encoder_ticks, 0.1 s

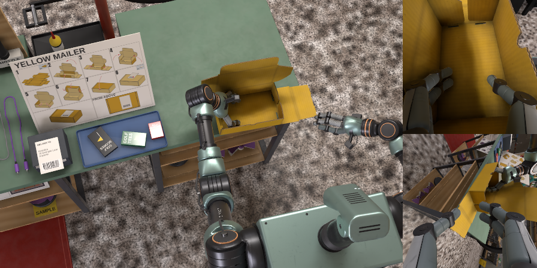R joints -12 39 109 87 -56 -61, 466 -222 924, 44 73 -52, 27 44 86, 34, tips 0 -26 146, 12 25 147, -12 25 147. L joints 36 -6 57 31 -91 -5, 596 40 862, -1 -59 -80, -99 14 -9, 63, tips 0 41 145, 12 -39 146, -12 -39 146. Torso joints 751. Base. Camera -49 377 2583, 32 -11 -94, -22 -97 4
1916,2492,3288,3034,1406,1354,34,0,-26,146,12,25,147,-12,25,147,2462,1975,2694,2405,1010,1996,63,0,41,145,12,-39,146,-12,-39,146,751,0,0,2048

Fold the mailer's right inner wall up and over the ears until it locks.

1874,2448,3208,3189,1496,1163,34,0,-26,146,12,25,147,-12,25,147,2456,1975,2685,2400,1027,1986,65,0,42,146,12,-40,146,-12,-41,146,750,0,0,2048
